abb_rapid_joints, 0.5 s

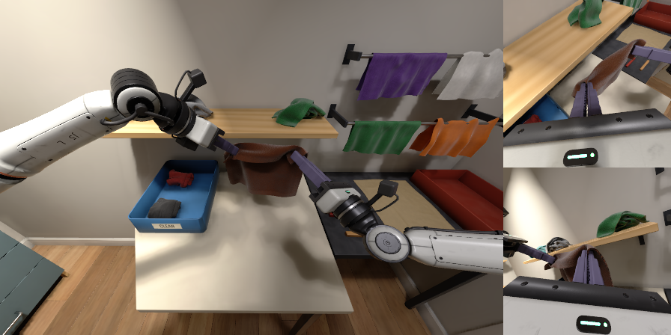R joints 79 62 -111 128 126 51 152, 541 -127 316, 87 46 17, 49 -75 -45, 3. L joints 85 40 -68 106 -106 67 23, 569 55 323, 52 -48 -70, -68 -74 0, 4. Torso joints 395. Base. Head 0 38. Camera 156 0 577, 79 0 -61, 0 -100 0
T_ROB_R: MoveAbsJ [79.4,61.9,-110.5,127.9,125.8,51.5,152.1], vmax, fine, tool0;
T_ROB_R: g_MoveTo 2.8;
T_ROB_L: MoveAbsJ [85.0,40.3,-67.7,106.2,-105.8,67.5,23.2], vmax, fine, tool0;
T_ROB_L: g_MoveTo 3.8;
Set_torso [394.9];
Set_base [0.0,0.0,0.0];
Set_head [-0.1,37.8];

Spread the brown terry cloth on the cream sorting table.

T_ROB_R: MoveAbsJ [83.2,63.7,-109.2,131.9,140.5,47.9,159.9], vmax, fine, tool0;
T_ROB_R: g_MoveTo 1.1;
T_ROB_L: MoveAbsJ [84.8,40.4,-67.7,106.2,-105.8,67.3,23.0], vmax, fine, tool0;
T_ROB_L: g_MoveTo 2.6;
